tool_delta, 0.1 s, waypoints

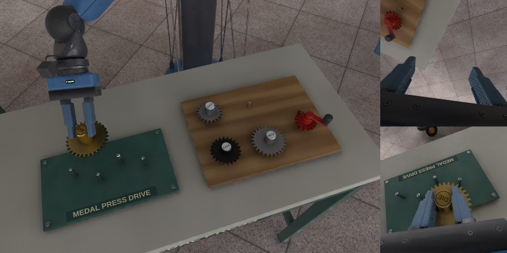R -240 536 323, 8 66 -75, -99 1 -11, 29. L 432 421 472, 4 99 -14, 83 5 56, 94. Camera 637, -1 85 53, 100 1 0

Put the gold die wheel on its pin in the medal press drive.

R526520520500501499471 L500500499500500501500
